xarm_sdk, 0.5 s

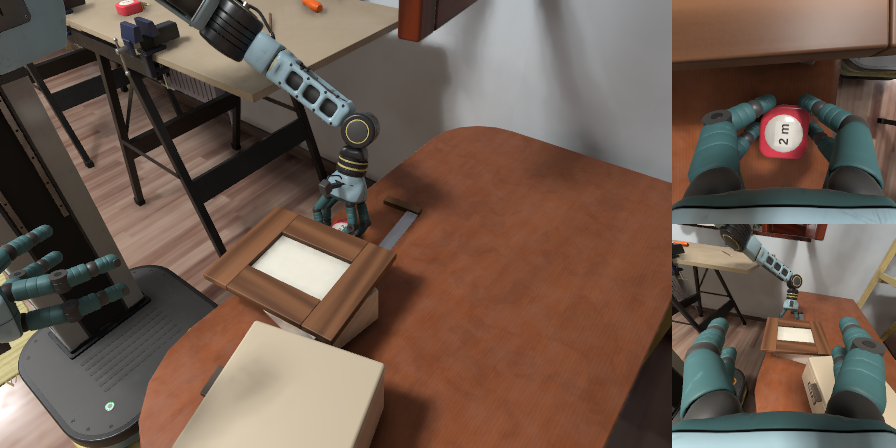R 421 -73 330, -10 97 -20, 99 12 11, 112, tips 19 -66 131, 19 66 131, -19 66 131, -19 -66 131. L 420 369 33, 1 -44 -90, -100 -3 0, 22, tips 19 22 130, 19 -16 128, -19 -34 132, -19 34 132. Camera 896 -156 697, -50 55 -67, 78 63 -6
right.set_servo_cartesian([421.5, -72.9, 329.7, 152.4, -76.9, 124.2])
right.set_gripper_position(850)
right.move_thumb(18.6, -65.8, 131.2)
right.move_index(18.6, 65.7, 131.2)
right.move_middle(-18.6, 65.7, 131.2)
right.move_ring(-18.6, -65.7, 131.2)
left.set_servo_cartesian([420.5, 369.3, 33.4, 180.0, -26.1, -88.3])
left.set_gripper_position(169)
left.move_thumb(18.6, 22.5, 129.7)
left.move_index(18.6, -15.9, 128.4)
left.move_middle(-18.6, -33.6, 131.5)
left.move_ring(-18.6, 33.7, 131.6)

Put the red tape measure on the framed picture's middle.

right.set_servo_cartesian([421.4, -72.7, 329.7, 152.1, -76.9, 124.5])
left.set_servo_cartesian([419.8, 369.1, 51.7, 180.0, -26.2, -88.4])
left.set_gripper_position(290)
left.move_thumb(18.6, 27.7, 131.0)
left.move_index(18.6, -27.2, 131.3)
left.move_middle(-18.6, -19.7, 129.9)
left.move_ring(-18.6, 19.1, 129.5)
